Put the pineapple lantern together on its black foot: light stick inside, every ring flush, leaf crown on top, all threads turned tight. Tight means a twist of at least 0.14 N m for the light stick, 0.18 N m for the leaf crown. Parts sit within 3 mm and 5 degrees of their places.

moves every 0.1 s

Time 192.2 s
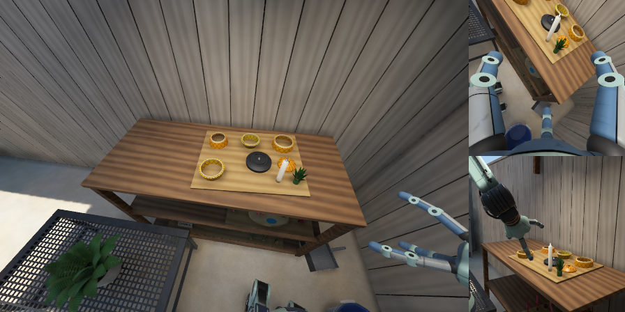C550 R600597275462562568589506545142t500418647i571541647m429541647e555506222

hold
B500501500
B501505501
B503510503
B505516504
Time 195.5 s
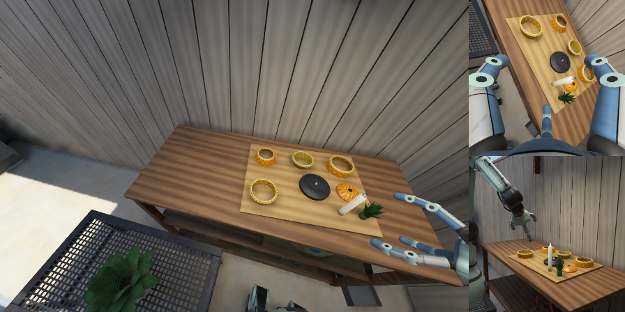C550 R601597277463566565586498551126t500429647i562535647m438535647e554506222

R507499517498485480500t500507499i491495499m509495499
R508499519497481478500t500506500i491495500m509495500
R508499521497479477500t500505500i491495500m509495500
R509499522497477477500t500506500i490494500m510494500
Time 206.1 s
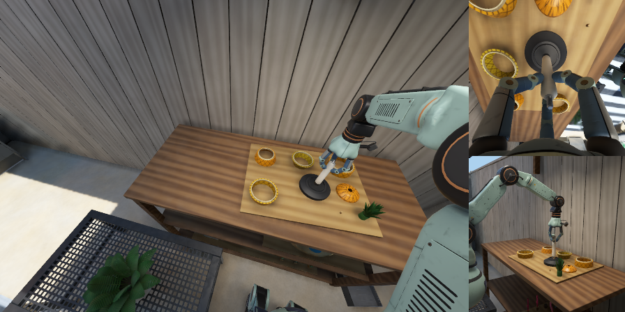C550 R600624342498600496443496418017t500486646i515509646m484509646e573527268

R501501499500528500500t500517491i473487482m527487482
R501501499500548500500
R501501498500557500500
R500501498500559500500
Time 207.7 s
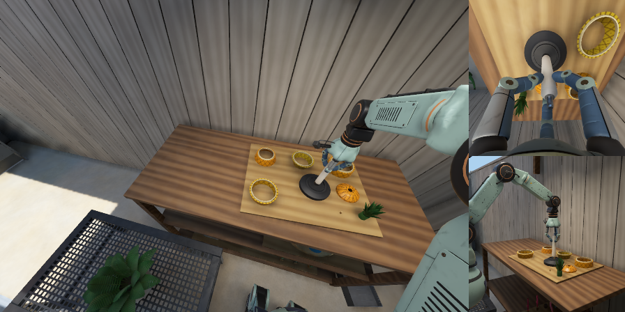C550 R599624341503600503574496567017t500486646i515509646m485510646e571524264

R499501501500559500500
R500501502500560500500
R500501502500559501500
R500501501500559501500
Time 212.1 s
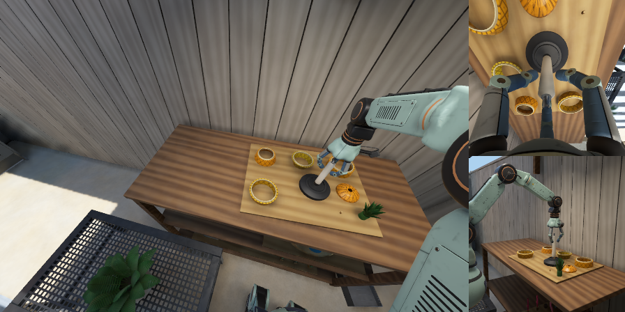C550 R599624341500600500432500427033t500475646i521513646m479512646e572526266

R500500500500465500500
hold
hold
R500500500500500500500
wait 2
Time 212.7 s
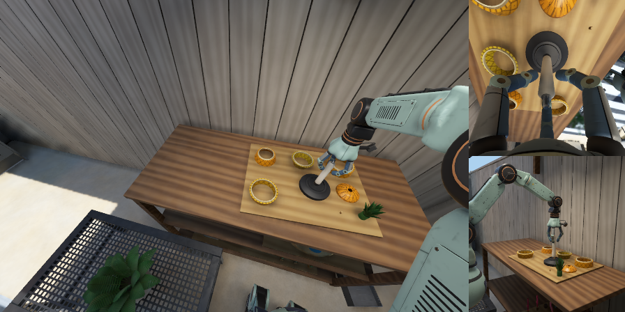C550 R599624341500600500448500414033t500475646i521513646m479512646e572526266

R500500500500501500500t500505500i495497500m505497500
Rt500503500i498499499m502499499
R500500500500502500500t500508497i490494495m510494495
R500500500500504500500t500504500i496498500m504498500
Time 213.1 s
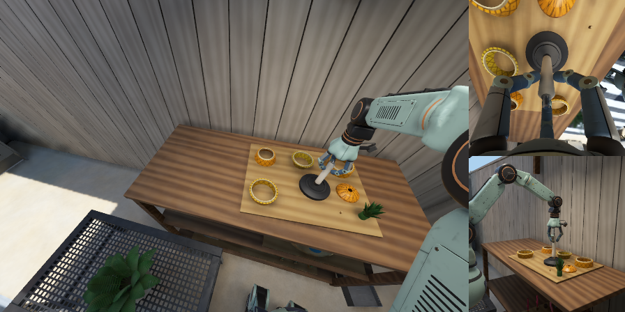C550 R599624341500600500446500416021t500481645i516509644m484509644e572526266

R500500500500509500500i499499502m501499502
R500500500500517500500t500502499i498499499m503498499
R500500500500533500500t500510495i487492492m513492492
R500500500500549500500t500517490i478487484m522487484
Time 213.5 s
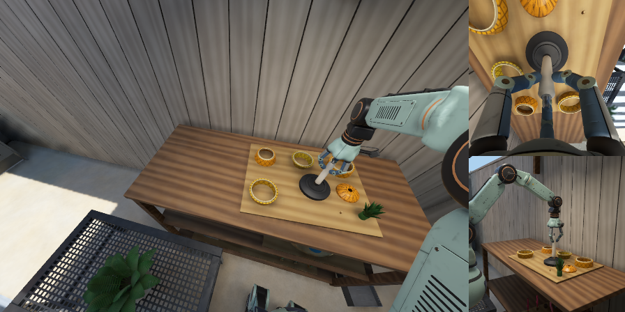C550 R599624341500600500418500442019t500482645i515508645m485509645e572526266

R500500500500556500500i478488485m521487485
R500499500500558500500i479489486
R500499500500558500500
R501499500500559500500
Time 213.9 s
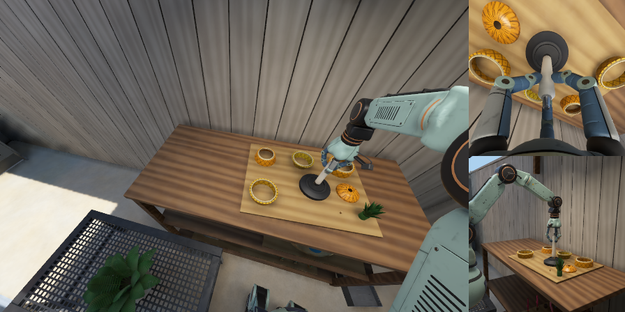C550 R599625341501600500403501525018t500483644i515508644m486509644e572526266

R501499499500558500500t500515492
R500499499500559500500
R500499500500558500500
R500499500500559501500
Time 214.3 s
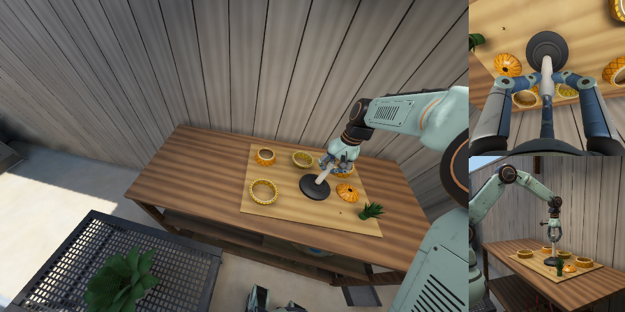C550 R599625341501600499457501590018t500483644i515508644m486509644e572526266

R500499499501558501500
R500499499500558500500
R500499499500559500500i478490486m519486486
R500499500500559500500
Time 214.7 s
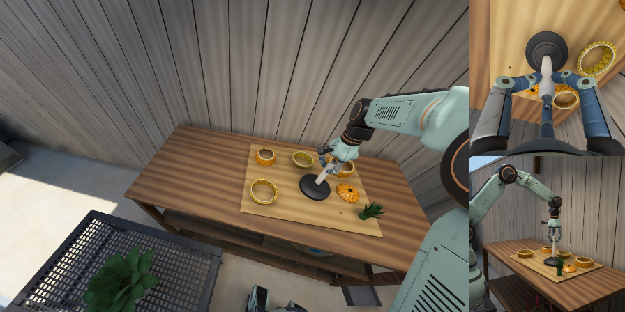C550 R599625341501600499542500591018t500483644i514509644m486509644e572526266

R500499499500559500500
R500499499500558500500
R500499499500558500500
R500499499500559500500
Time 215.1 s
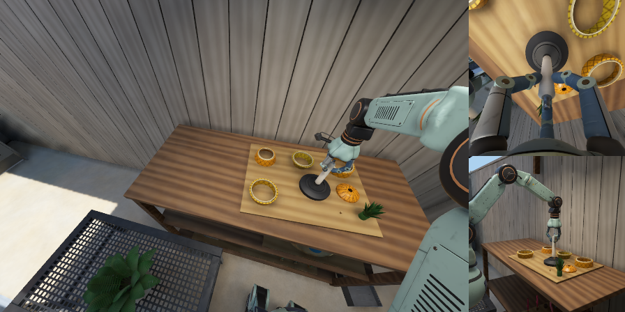C550 R599625341500600499593500536018t500483644i514509644m486509644e572526266

R500499500500559500500
R500499500501559500500
R500499499501559500500
R500499499500559500500
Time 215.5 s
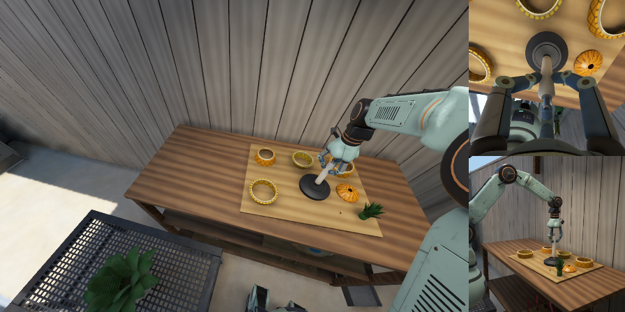C550 R599625341500600499581500442018t500483644i514509644m486509644e572526266

R500499500500559500500
R500499500500558500500
R500499500500558500500
R500499500500555500500
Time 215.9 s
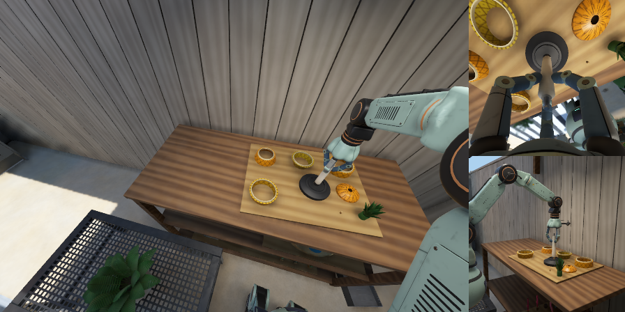C550 R599625341500600499508499400018t500483644i514509644m486509644e572526267

R500499500500534500500
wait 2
R500498500500500500500
hold
Rt500511495i483492491m515489490
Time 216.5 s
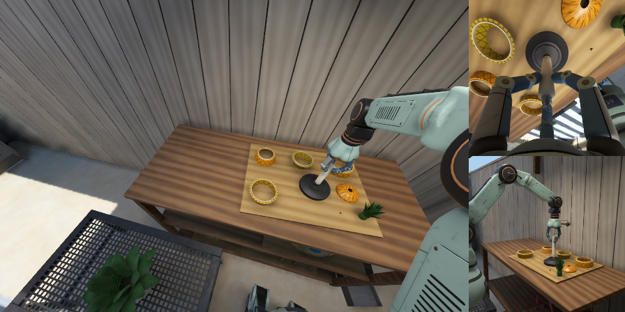C550 R599625341500600499488499401018t500483644i514509644m486509644e572526266

R500499500500499500500t500504498i494497497m505496497
R500499500500497500500t500499500i501500500m499500500
R500499500500492500500t500498500i502501500m498501500
R500499500500484500500
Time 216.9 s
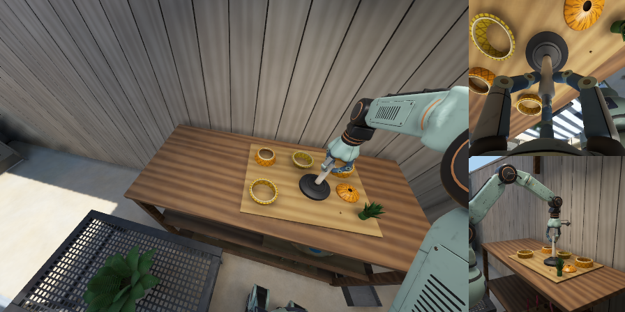C550 R599625341500600499497499400022t500481645i516510645m483510645e572526267

R500500500500467500500
R500500500500450500500
R500500500500443500500
R500500500500442500500
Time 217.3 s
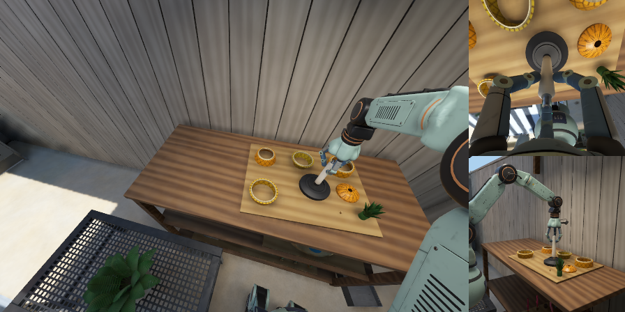C550 R599624341500600499564499424023t500480645i516510645m483510645e572526267

R500500500500442500500
R500500500500442500500
R500500500500442500500
R500500500500441500500
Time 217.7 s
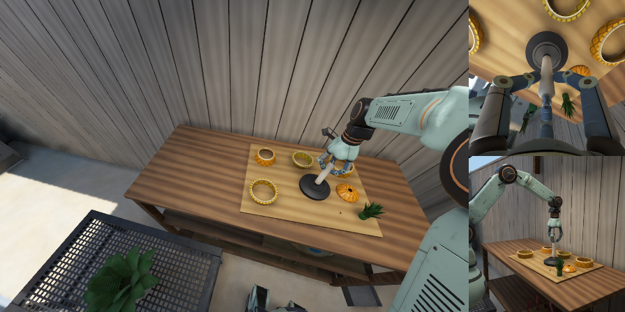C550 R599624341500600499600500500023t500480645i517510645m483510645e572526267

R500500499500442500500
R500500499500442500500
R500500500500442500500
R500500500500441500500
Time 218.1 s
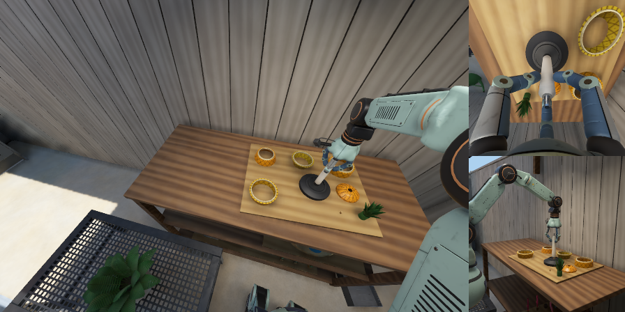C550 R599624341500600499572500570023t500480645i517510645m483510645e572526266

R500500500500441500500
R500500500500442500500
R500500500500443500500
R500500500500442499500
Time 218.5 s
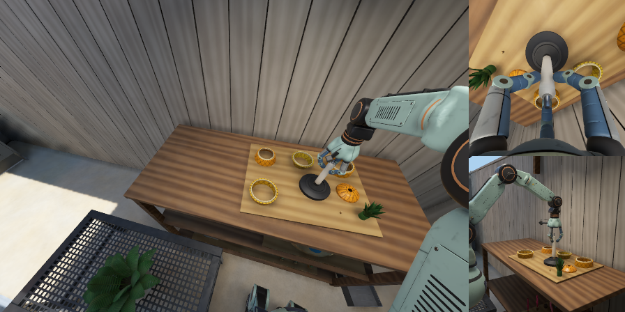C550 R599624341500600499492501600023t500480645i517510645m483510645e572526266

R500500500500442499500
R500500500500441500500
R500500500500442500500
R500500500500442500500
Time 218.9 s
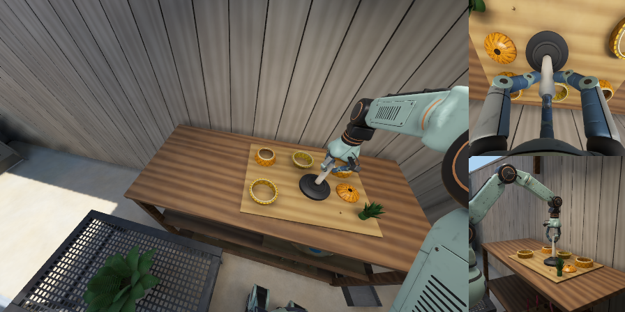C550 R599624341500600500413500549023t500480645i517510645m483510645e572526266

R500500500500442500500
R500500500500441500500
R500500500500441499500
R500500500500441499500
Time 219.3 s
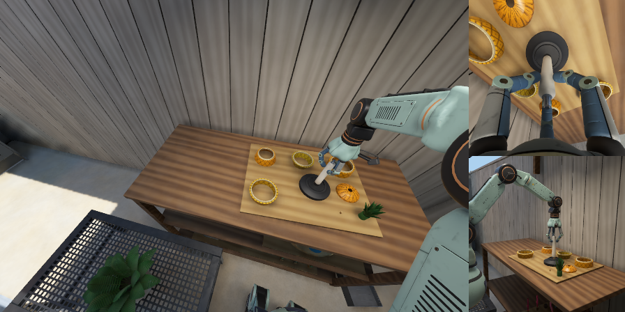C550 R599624341500600500407500464023t500480645i517510645m483510645e572526266

R500500500500443500500
R500500500500446500500
R500500500500466500500
hold
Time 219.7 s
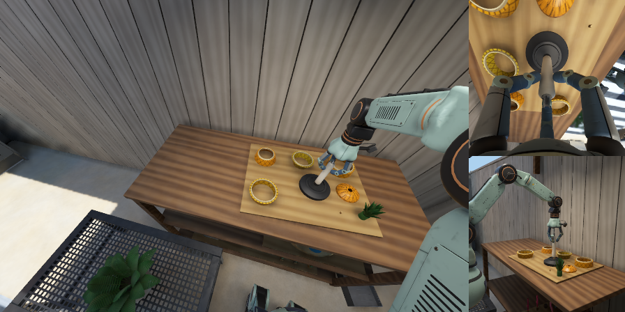C550 R599624341500600499446500416023t500480645i517510645m483510645e572526266

hold
hold
Rt500501502i500499502m501500502
R500500500500501500500
R500500500500502500500t500502502i499499502m501499502
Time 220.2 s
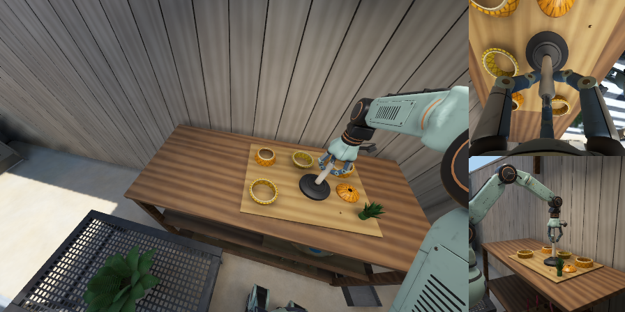C550 R599624341500600500445500416023t500481647i517510646m483510646e572526266

R500500499500504500500t500504500i497498500m503498500
R500500499500509500500t500500499i496498500m504497500
R500500500500517500500t500505497i494497497m506496497
R500500500500533500500t500514493i485492491m516491491
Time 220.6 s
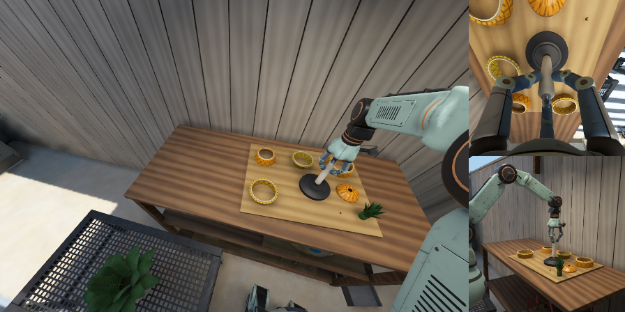C550 R599624341500600500429500429020t500482646i516508647m485509647e572526266

R500500500500549500500t500521489i476488484m524486483
R500500500500557500500t500521489i475487483m525484482
R500500500500558500500
R500499500500558500500
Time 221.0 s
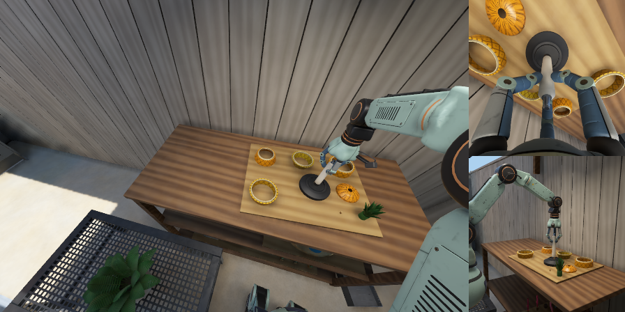C550 R599625341500600500400500505017t500483646i515507646m486510646e572526266

R500499500500559500500
R500499500500559500500
R500499500500558500500
R500499500500558501500
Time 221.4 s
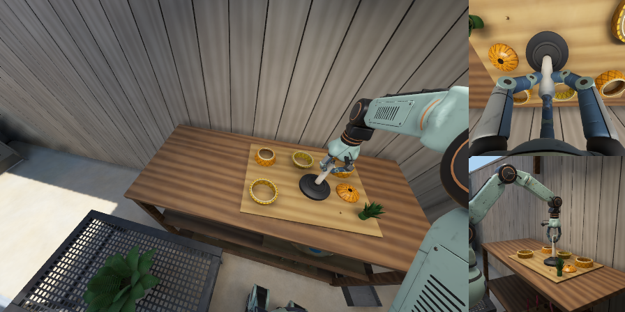C550 R599625341501600499440501580017t500483646i515507646m486510646e572526266

R500499500500559501500
R500499500500558500500
R500499500500557500500i475488484m523483483
R500499500500558500500
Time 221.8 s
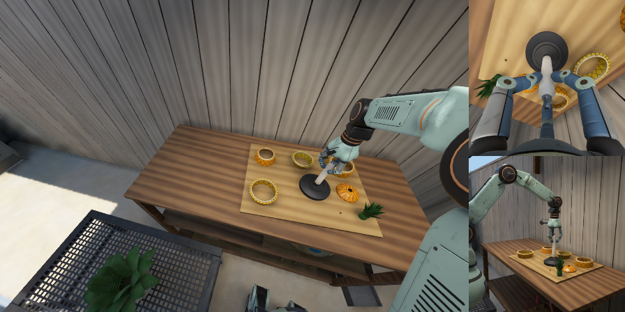C550 R599625341500600499522501597017t500483646i515508646m486510646e572526267

R501499500500558500500
R501499500500559500500
R500499499500558500500
R500499499500558500500
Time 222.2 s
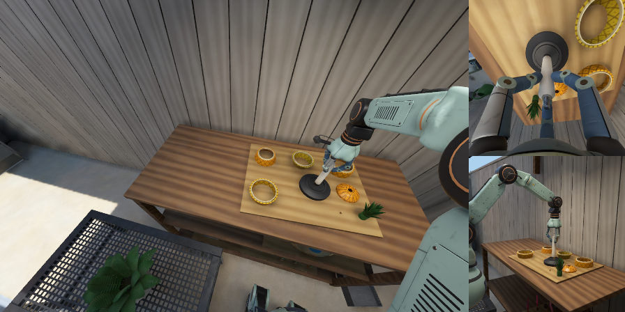C550 R599625341500600499589500545017t500483646i515508646m486509646e572526267

R500499499500558500500
R501499499501558500500i475489484m523482483
R500499499501558500500
R500499499500558500500
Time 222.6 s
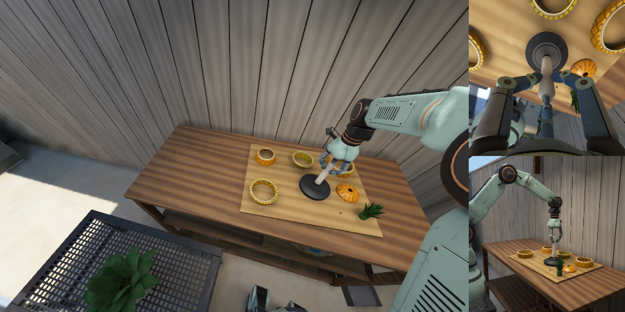C550 R599625341500600500592500460017t500483646i515508646m486509646e572526266

R500499499500558500500
R500499499500557500500
R500499499500558500500
R500499499500559500500
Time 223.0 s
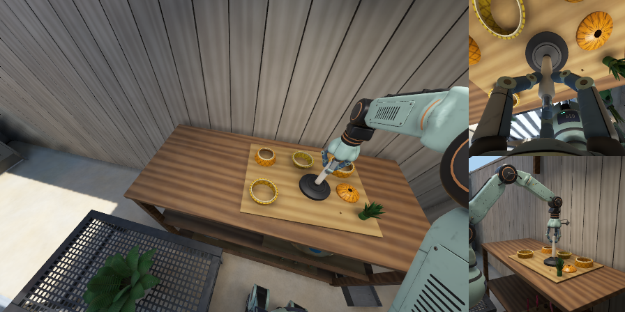C550 R599625341500600499529499404017t500483646i514508646m485509646e572526266

R500499499500555500500
R500499500500533500500
R500499500500512500500
hold
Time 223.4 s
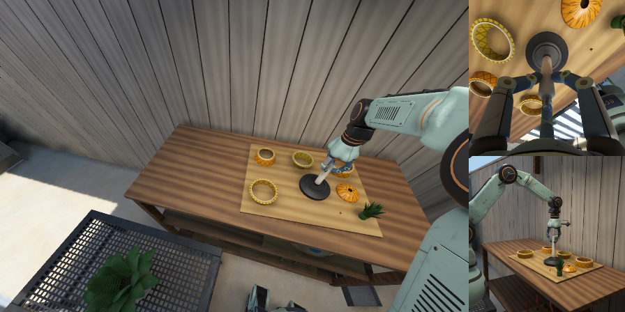C550 R599625341500600499488499401017t500483646i514508646m485509646e572526267

Rm524482482
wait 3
R500498499
hold
hold
R500498499500499500500t500510495i487494493m513490492
R500498500500497500500t500499500i499500500m501500500
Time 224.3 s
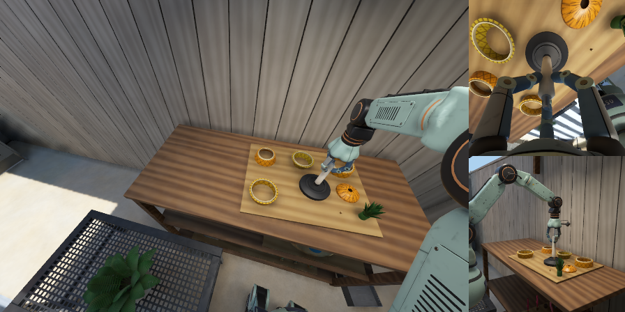C550 R599625341500600499488499401017t500483646i514508646m485509646e572526266

R500498500500492500500t500498500i502501500m498501500
R499499500500484500500t500496500i504502500m497502500
R499500500500468500500t500495500i505503500m496503500
R500500500500454500500t500495500i506503500m496503500
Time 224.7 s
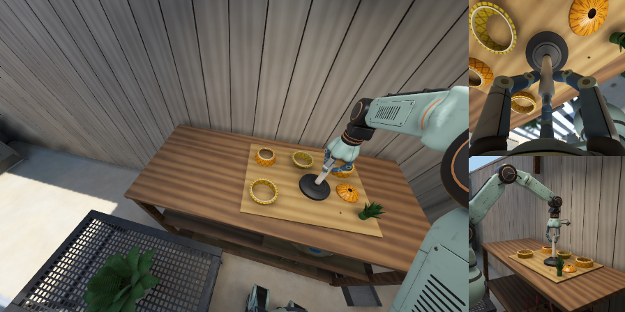C550 R599624341500600499507499400024t500479646i517510646m482510647e572526266

R500500500500447500500i504502500m497502500
R500500499500445500500
R500500500500445500500
R500500500500445500500
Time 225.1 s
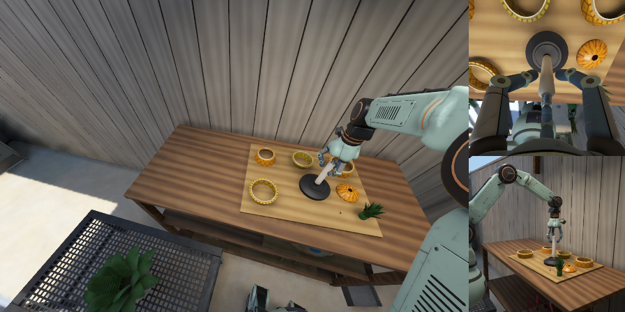C550 R599624341500600499583500444033t500475646i522512646m479512647e572526266

R500500500500446500500
R500500500500446500500
R500500500500446500500
R500500500500446500500
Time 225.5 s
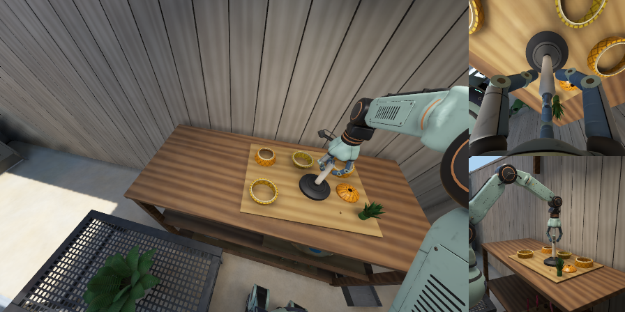C550 R599624341500600499598500522033t500475646i522512646m479512647e572526266

R500500500500446500500
R500500500500445500500
R500500500500446500500
R500500500500450500500
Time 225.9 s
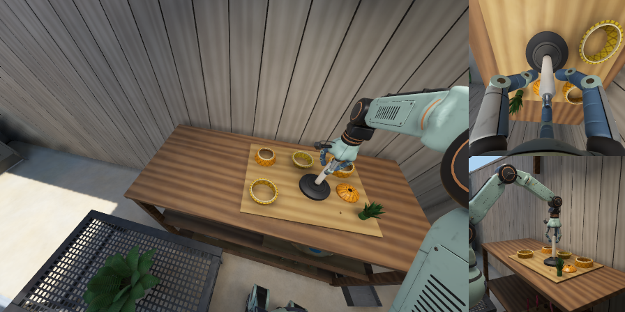C550 R599624341500600499550501586033t500475646i522512646m479512647e572526266

R500500500500469500500
R500500500500488500500
hold
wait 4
R501501500
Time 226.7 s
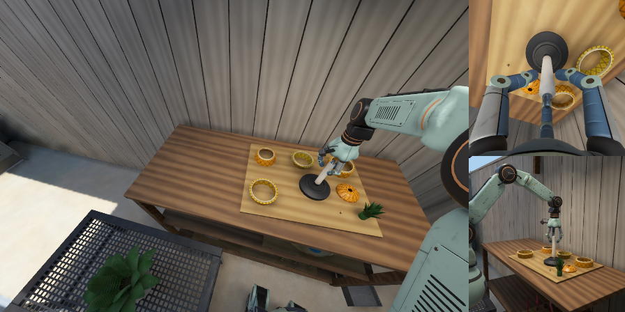C550 R599624341500600499525501597033t500475646i522512646m479512647e572526266

hold
hold
hold
Rt500511501i491495501m509495500
R500500500500501500500t500505498i493496497m508495496
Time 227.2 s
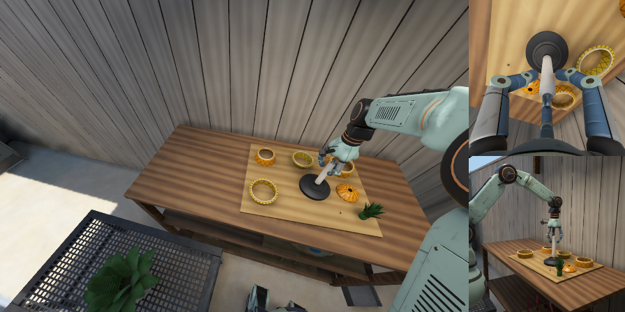C550 R600625341500600499525501597030t500477646i521511647m480512647e572526267

R500500500500502500500t500503500i497499500m503498500
R500500500500504500500t500501500i498499500m503498500
R500500500500509500500t500512496i485492493m513492494
R500500500500516500500t500522489i473485483m525485483
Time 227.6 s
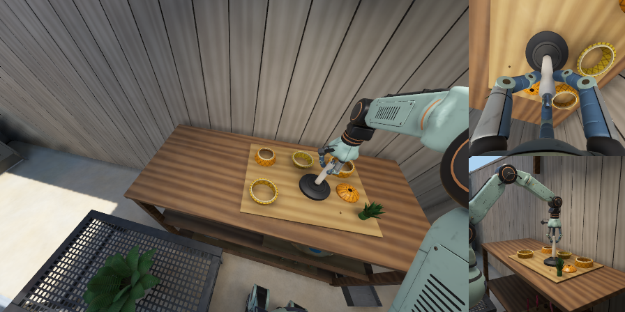C550 R599625341500600499532501595020t500482646i516509646m485509646e572526267

R500500500500528500500t500527484i467482475m531482475
R500500500500539500500
R500500500500544500500t500520489i474486482m524486483
R500500500500545500500t500519490i475486484m523487485
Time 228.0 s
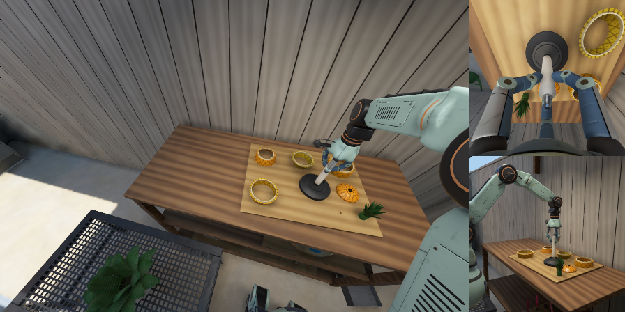C550 R599625341500600499575500566017t500484646i515508646m486508645e572526267

R500500500500545500500t500521488i472485481m526485482
R500500500500546500500t500524486i470483477m528484478
R500500500500545500500t500525485i468482476m530483477
R500500500500542500500
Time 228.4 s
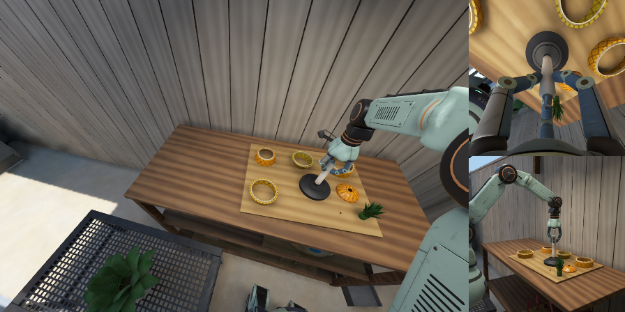C550 R599625341500600499600500503017t500484646i515508646m486508645e572526267

R501500500500526500500
Rt500521488i472486481m524485482
Rt500524486i468485477m526482479
Rt500525485i466485476m527481478
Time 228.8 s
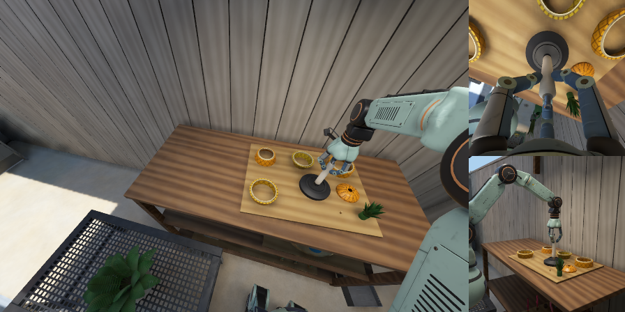C550 R599625341500600499598500481017t500484646i517507646m487509645e572526267

R501500501500502500500
R501500501500513500500
R501500501500525500500
R501500501500531500500
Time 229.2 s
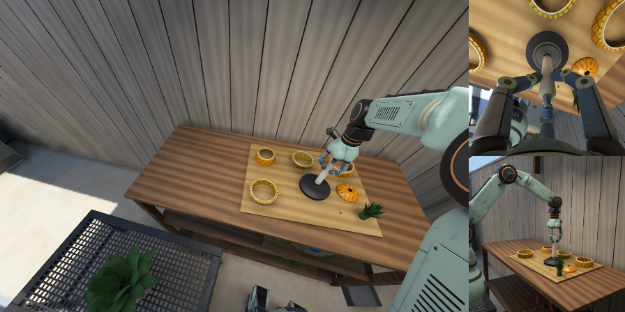C550 R599625341500600499593500462017t500484646i517506646m488510645e572526267

R501500501500530500500i466487476m526480478
R501500501500519500500
Ri464490476m524478479
hold
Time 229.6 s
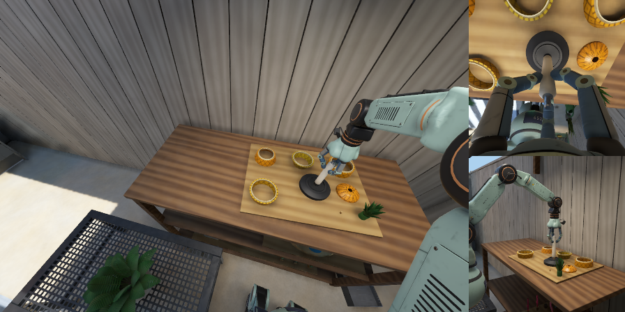C550 R599625341500600499579500438017t500484646i518505646m489511645e572526267

Rm523476478
Rt500519490i472489483m520484485
Rt500507497i489497496m507493496
R502498501t500499500i501500500m499501500
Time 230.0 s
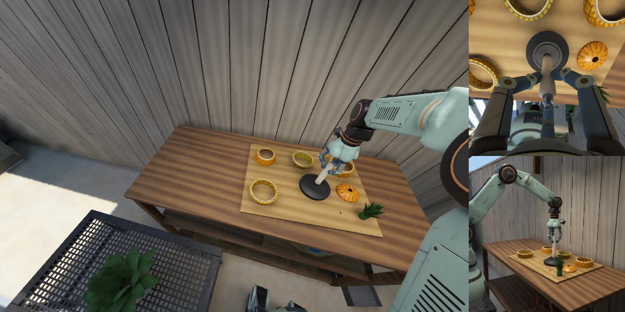C550 R599625341500600499579500438017t500484646i518505646m489511645e572526267

R502493501t500497500i502502500m497502500
R501485501t500496500i504503500m496502500
R500473501500499500500t500489500i509508500m488504500
R498466502501496499500t500488500i507508500m486504500
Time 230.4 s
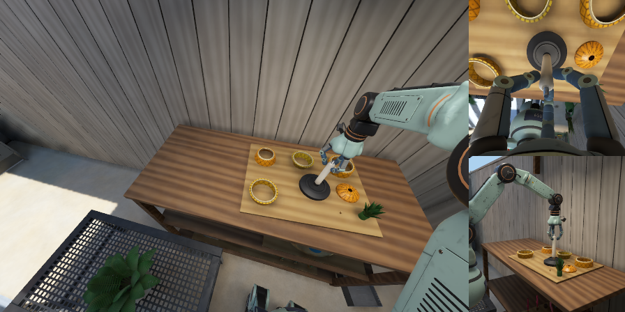C550 R599618341500600500579500438029t500477646i522508646m483513646e571524265

R495465506503488499500t500492500i504506500m490502500
R491469512505480498500t500498500m496500500
R487477518507471496500i500502500
R485486521509465494500
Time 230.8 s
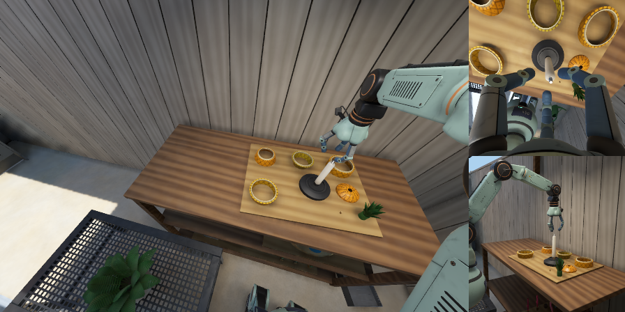C550 R596605346502600507593500463044t500470646i526514646m474515646e568521261

R484498522510463493500
R484510522509464492500
R486525521508467491500m500500501
R488538518507471491500
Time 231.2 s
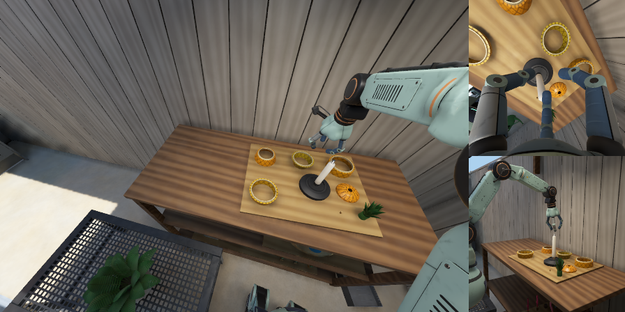C550 R590609356506597522598490515044t500470646i526515646m474515646e566521262

R489546515506476492500
R491549513505480493500
R493549512504483494500
R495546512504486495500
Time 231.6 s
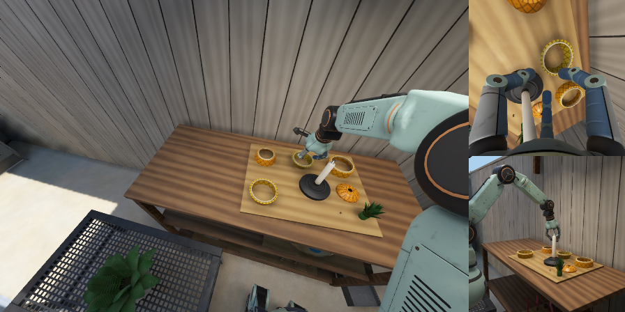C550 R586630363508595531587478544044t500470646i526515646m474515647e566526269

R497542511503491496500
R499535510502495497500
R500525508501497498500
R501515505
